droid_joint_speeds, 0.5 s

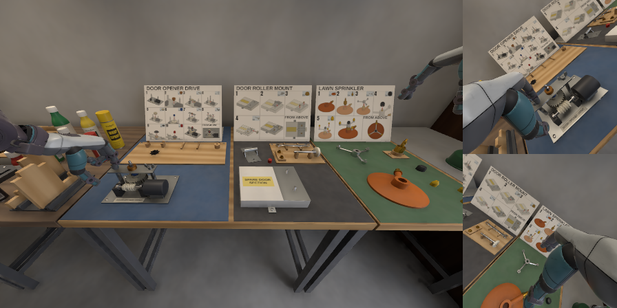R joints 105 78 -32 92 -100 91 -172, 683 -629 304, 0 0 -100, 100 0 0, 119, tips 21 -14 152, 30 130 154, 6 130 155. L joints 127 83 -84 123 77 -59 26, 665 364 105, 5 -1 -100, -95 31 -5, 31, tips 22 -24 153, 21 -95 155, 8 -55 92. Torso joints 285. Base. Head -5 34. Camera 265 -7 430, 82 -6 -57, -8 -100 0

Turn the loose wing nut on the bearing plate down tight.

[0.00, 0.00, 0.00, 0.00, 0.00, 0.00, 0.00, 0.00, 0.000, 0.000, 0.000, 0.000, 0.000, 0.000, 0.000, 0.000, 0.000, -0.03, 0.01, 0.02, -0.13, 0.07, 0.04, -0.15, 0.77, 0.000, 0.000, 0.000, 0.000, 0.005, -0.002, 0.000, 0.000, 0.000, 0.000, 0.000, 0.000, 0.000, 0.00, 0.00]
